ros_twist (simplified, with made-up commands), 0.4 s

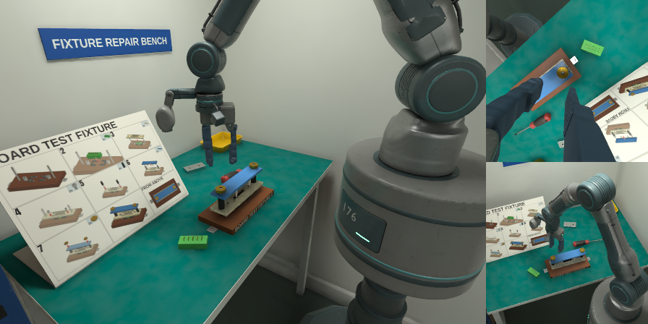R 457 -228 181, 0 1 -100, 96 -26 0, 42. Base. Camera 589 408 483, -29 -85 -43, -95 32 0

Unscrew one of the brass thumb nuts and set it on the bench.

twist: {linear: {x: -0.015, y: 0.014, z: -0.003}, angular: {x: 0.00, y: 0.01, z: -1.73}}
gripper: {position: 0.042}
cmd_vel: {linear: {x: 0.000, y: 0.000}, angular: {z: 0.000}}
